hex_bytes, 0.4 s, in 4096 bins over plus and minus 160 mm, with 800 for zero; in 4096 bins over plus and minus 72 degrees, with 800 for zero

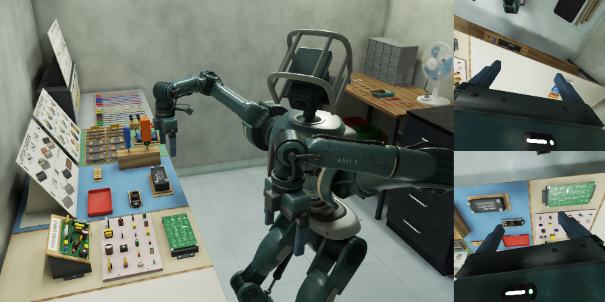R -211 614 1330, 0 100 0, 43 0 -90, 110. L 127 549 732, 0 100 0, 43 0 -90, 110. Base. Camera 865, 0 43 90, 100 0 0

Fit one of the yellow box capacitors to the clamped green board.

8008008008008008000008008008008008008000008B0AF4867
